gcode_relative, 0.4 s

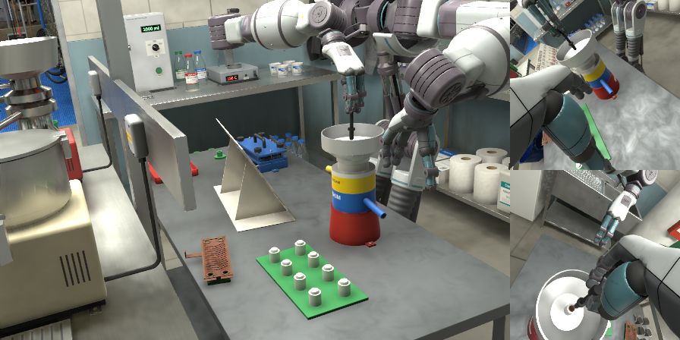R 364 364 387, 1 0 -100, 25 97 1, 12, tips 21 40 153, 33 72 155, 9 72 154. L 425 682 305, 1 0 -100, 17 99 0, 119, tips 21 22 147, 30 -137 149, 5 -138 150. Base. Camera 1121 1533 716, -35 -88 -34, -91 40 -9

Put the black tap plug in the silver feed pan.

T1 G91 G1 X-2.6 Y-3.2 Z-16.1 A1.5 B0.1 C0.0 S0.0
